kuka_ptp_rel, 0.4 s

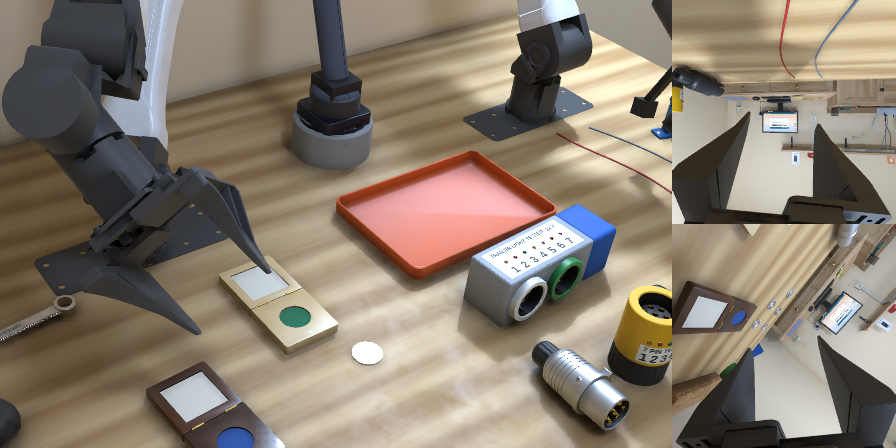R joints -41 -46 153 28 43 10, 283 -323 975, 85 23 -48, 15 77 63, 75. L joints -2 -36 152 5 82 -16, 359 300 960, 85 -10 -51, 22 96 17, 75. Camera 784 -625 1487, -62 51 -60, 59 81 8

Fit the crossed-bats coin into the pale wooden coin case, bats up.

R: PTP_REL {A1 6.89, A2 2.32, A3 -3.28, A4 3.54, A5 4.86, A6 -1.30}
R: GRIP(59.0)
